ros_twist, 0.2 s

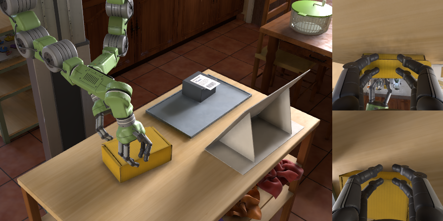R 673 -51 98, 23 14 -96, 3 -99 -13, 20, tips 18 -18 146, 18 18 146, -18 18 146, -18 -18 147. L 468 -26 52, 73 -1 -68, 1 100 0, 40, tips 19 28 146, 18 -28 146, -18 -28 146, -18 28 146. Base. Camera 1579 -599 1068, -66 48 -59, 57 82 3

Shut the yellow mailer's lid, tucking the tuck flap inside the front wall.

right_twist: {linear: {x: 0.000, y: 0.000, z: 0.000}, angular: {x: 0.00, y: 0.00, z: 0.00}}
right_gripper: {position: 0.020}
right_thumb: {thumb_x: 0.000, thumb_y: 0.000, thumb_z: 0.000}
right_index: {index_x: 0.000, index_y: 0.000, index_z: 0.000}
right_middle: {middle_x: 0.000, middle_y: 0.000, middle_z: 0.000}
right_ring: {ring_x: 0.000, ring_y: 0.000, ring_z: 0.000}
left_twist: {linear: {x: 0.007, y: 0.001, z: 0.043}, angular: {x: 0.00, y: 0.00, z: 0.00}}
left_gripper: {position: 0.040}
left_thumb: {thumb_x: 0.000, thumb_y: 0.000, thumb_z: 0.000}
left_index: {index_x: 0.000, index_y: 0.000, index_z: 0.000}
left_middle: {middle_x: 0.000, middle_y: 0.000, middle_z: 0.000}
left_ring: {ring_x: 0.000, ring_y: 0.000, ring_z: 0.000}
cmd_vel: {linear: {x: 0.000, y: 0.000}, angular: {z: 0.00}}
